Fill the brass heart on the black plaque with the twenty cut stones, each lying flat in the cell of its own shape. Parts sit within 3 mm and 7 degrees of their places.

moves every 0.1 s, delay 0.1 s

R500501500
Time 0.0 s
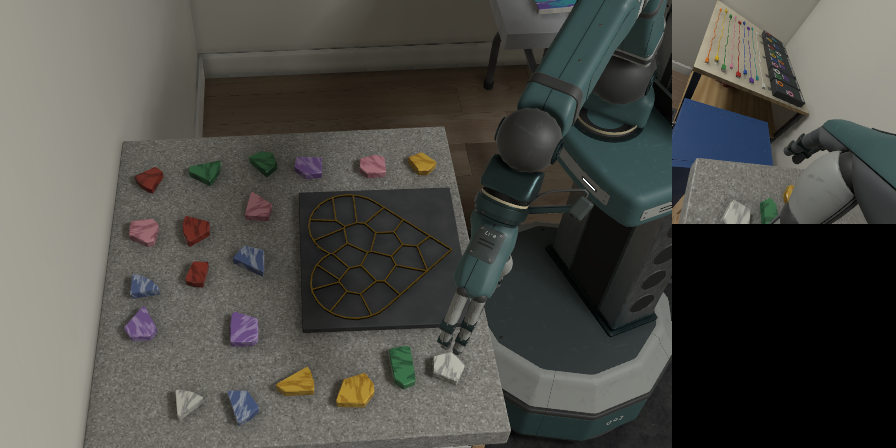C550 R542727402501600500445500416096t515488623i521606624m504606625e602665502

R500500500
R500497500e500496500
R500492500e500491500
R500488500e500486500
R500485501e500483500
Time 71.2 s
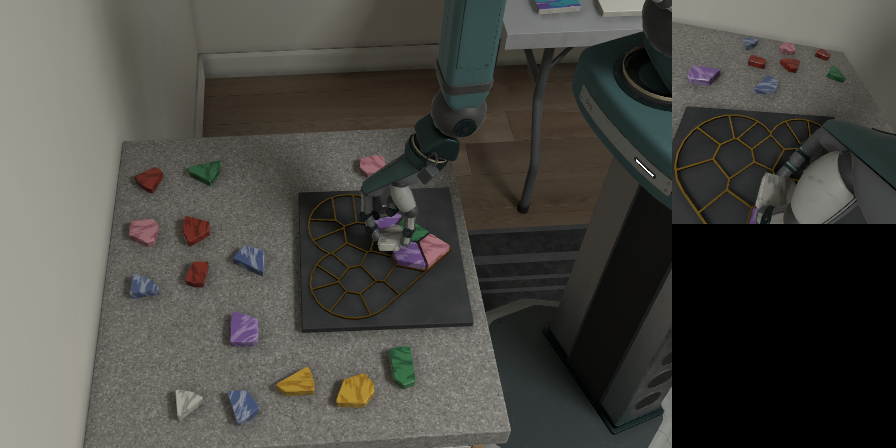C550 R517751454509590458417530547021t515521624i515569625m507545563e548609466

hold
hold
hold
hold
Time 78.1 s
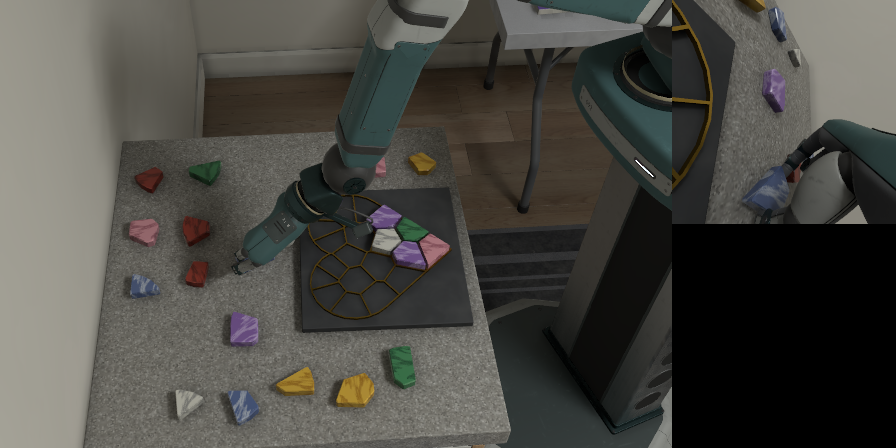C550 R465758449461584537431500427026t515518624i515573625m507544563e535630459

R549479490502496493500
R559492489502494491500
R563500488503493490500
R564502488503493490500
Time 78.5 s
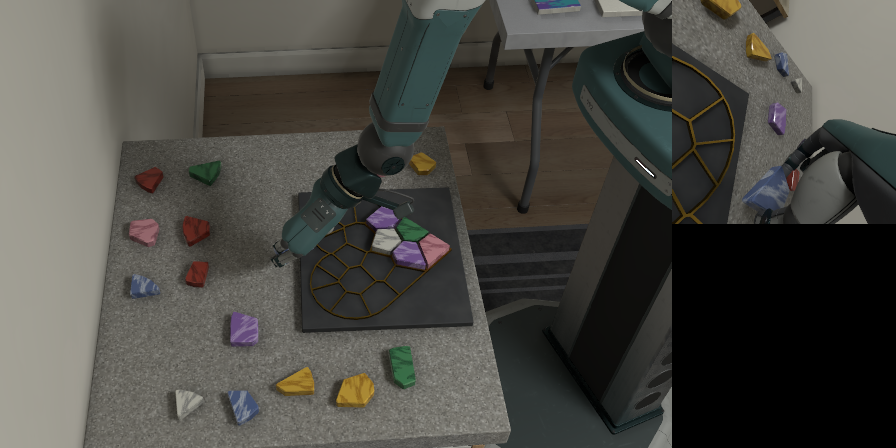C550 R483749446466587537436508423026t515518624i515573625m507544563e543616457

R565502488503493490500
R564502488503492490500
R556504489503493491500
R544506491502494493500
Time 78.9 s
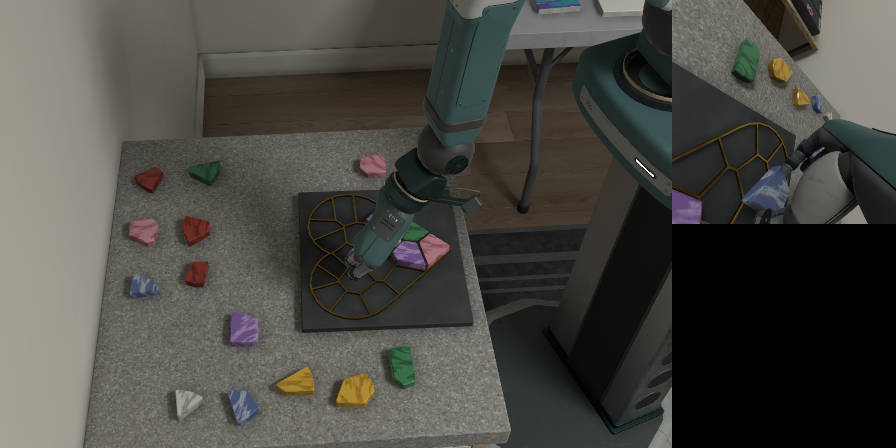C550 R510749441474589538447519418026t515518624i515573625m507544563e550609452

R525506494
R509504497501499498500
hold
R500501499500500499500
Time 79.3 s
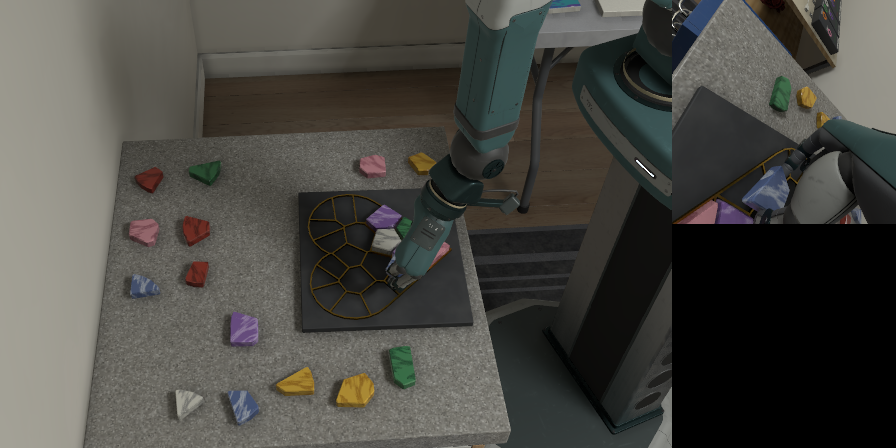C550 R522751438477590538453524415026t515518624i515573625m507544563e553609448

hold
R500501500
R500503501501501497500
R499506501501502495500
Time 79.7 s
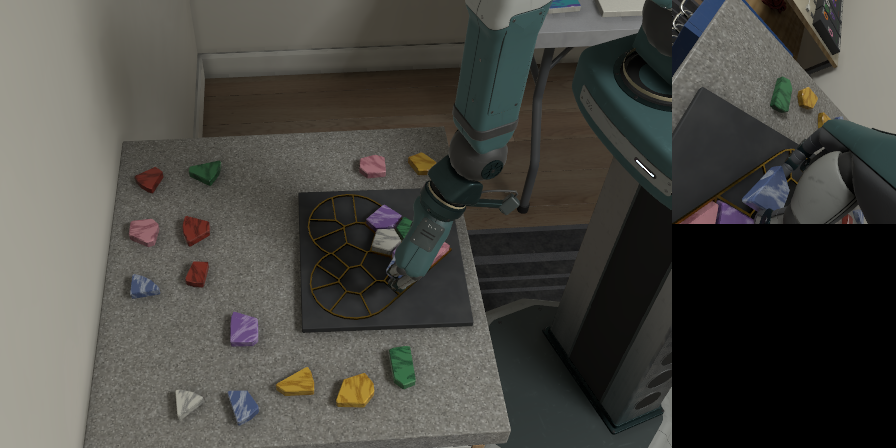C550 R522751438478590538453524415026t515518624i515573625m507544563e553609448

R499508500501502496500
R500509500
R500508500
R500507500
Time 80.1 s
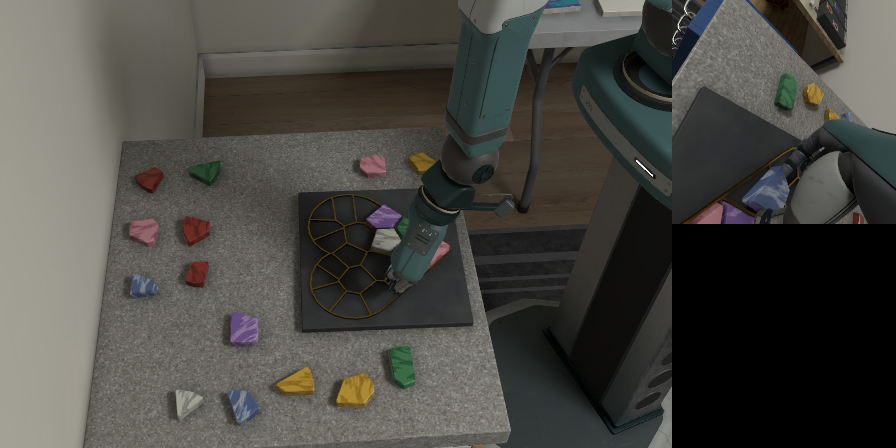C550 R522754438483590540453528416026t515518624i515573625m507544563e551610448

R500505500
R500504500
R499503499
hold
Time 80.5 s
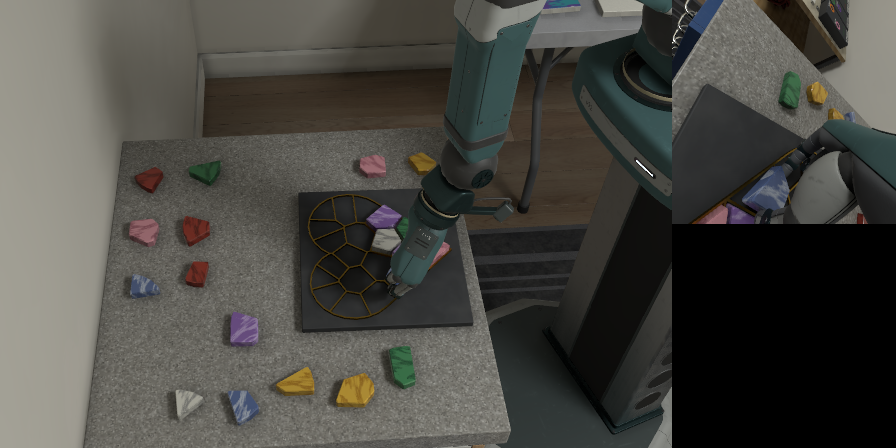C550 R522756438483590540453528416026t515518624i515573625m507544563e550612447

hold
R500501499
hold
hold
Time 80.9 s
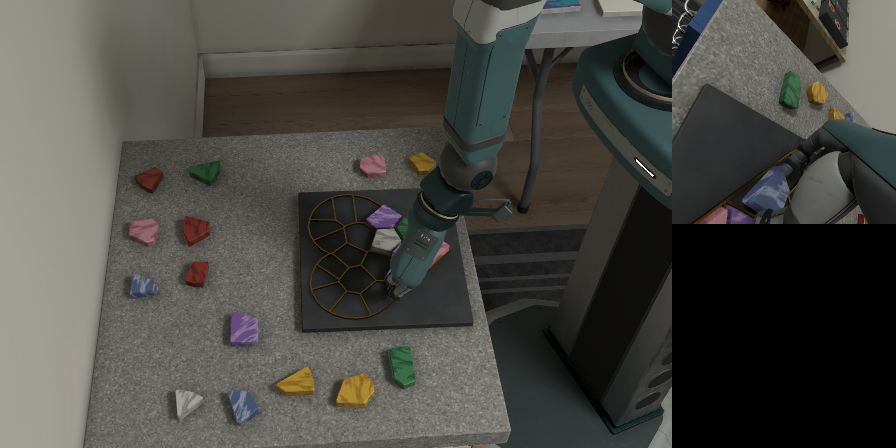C550 R522756438483590540453528416026t515518624i515573625m507544563e550612447

Rt500507499i501493499
R500500500t500503500i500498500
R500499500t500499500i500501500
R500497500t500497500i500503500
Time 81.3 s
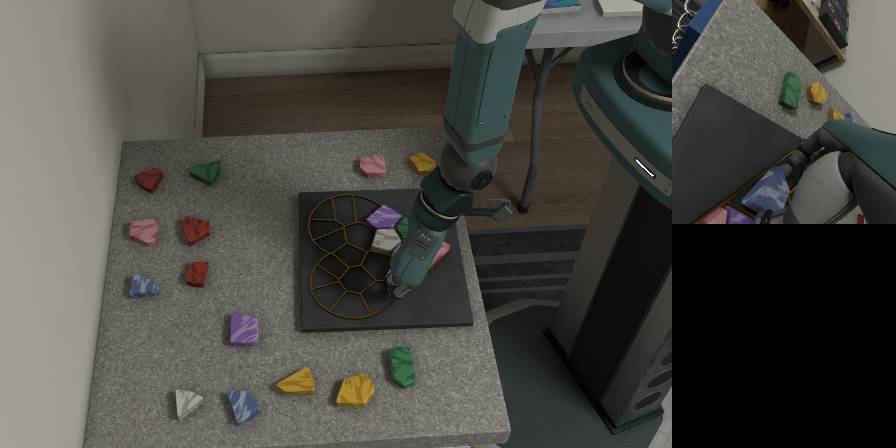C550 R522756438483590540453528416027t515517624i515574625m507544563e550612447

R500493500t500495500i500505500
R500489500t500492500i500509500m500499505
R500486500t500495500i500507500m500499506
R497485499500501499500m500500506
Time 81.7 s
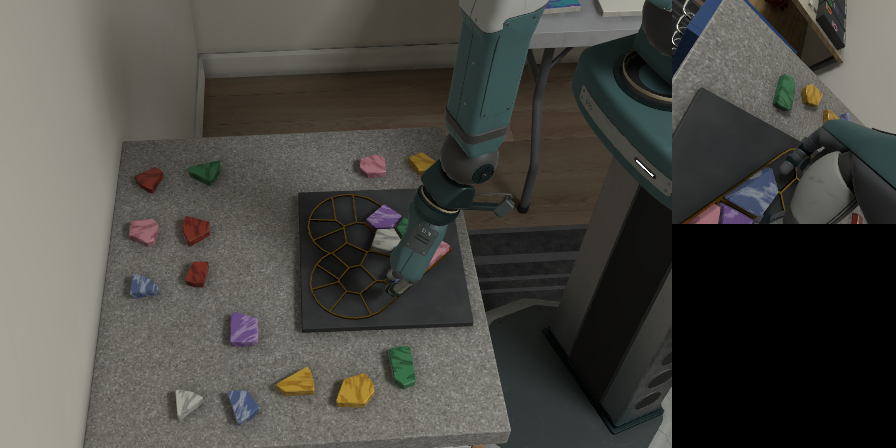C550 R521752438483590539453528416036t515511625i515580625m507544565e552610448

R483491494498509495500m500500506
R465499487496518491500i500501500m500500505
R447502480494527488500m499500504
R436502476493532487500
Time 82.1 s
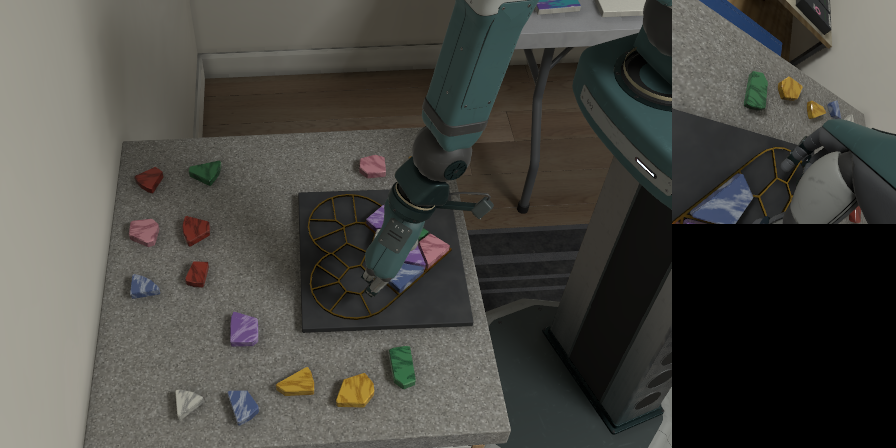C550 R512749434498593537441529424038t515510624i515583625m507543572e553607449

R432501475492533488500m500500501
R432502475492533491500m500500501
R432506475492533493500
R434511476493531494500
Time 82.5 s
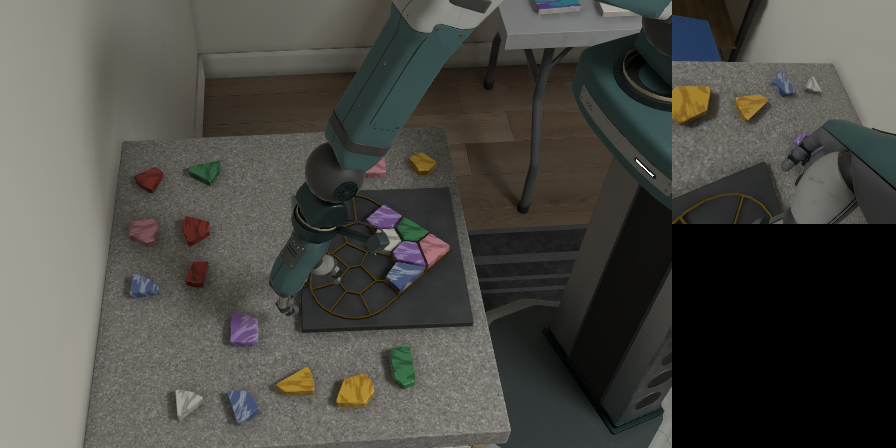C550 R485749423528594520417534456039t515510624i515583625m506544574e544619448

R444511480494526495500
R456508484495521497500
R475504491497512499500
R491502497
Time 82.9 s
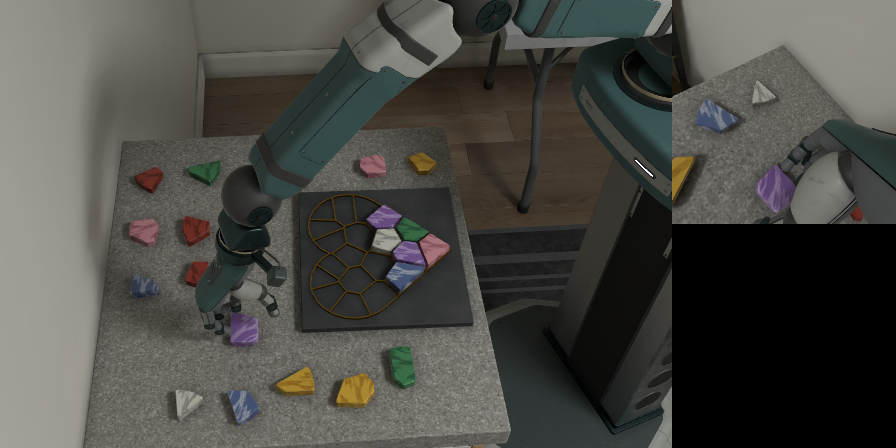C550 R464753415539592501409538484039t515510624i515583625m506544574e535637446

hold
hold
R500506500
R500511500500499501500
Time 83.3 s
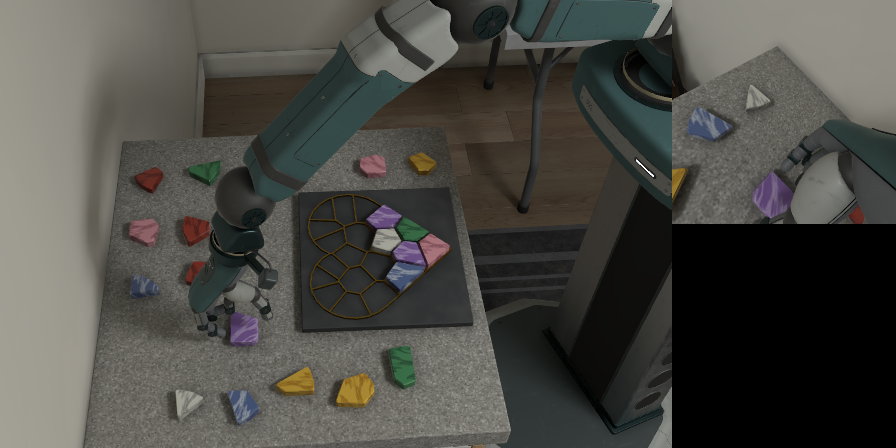C550 R463753415538592500409538485039t515510624i515583625m506544574e534640446

R500513500
R502511499500498501500
R511507499503486502500
R519503499506473502500
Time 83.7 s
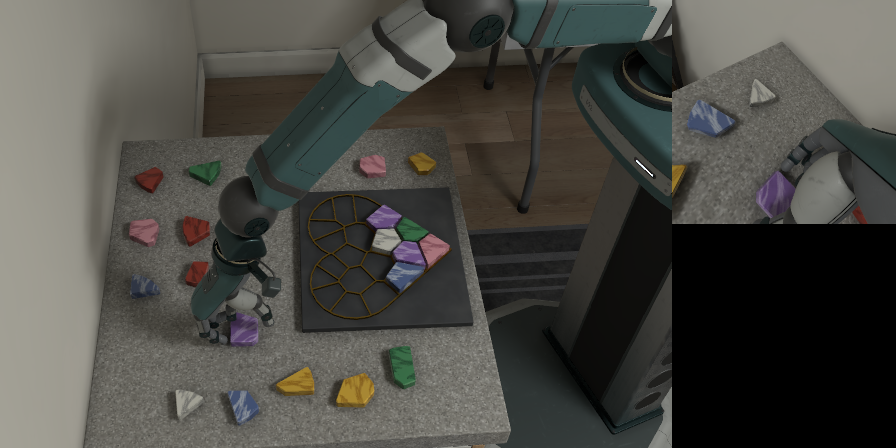C550 R464757415537593502409537482039t515510624i515583625m506544574e534642446

R522501500508467503500
R521501502508467504500
R520501506507470504500
R519501508506473504500
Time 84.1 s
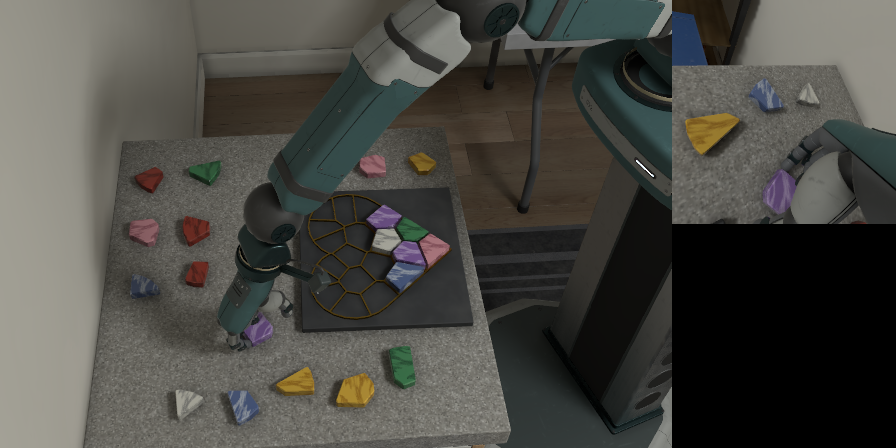C550 R472758416525593527424536447039t515510624i515584625m506544574e536637444

R519501511505477504500
R517501512504482504500
R510499509503490502500
R504496504
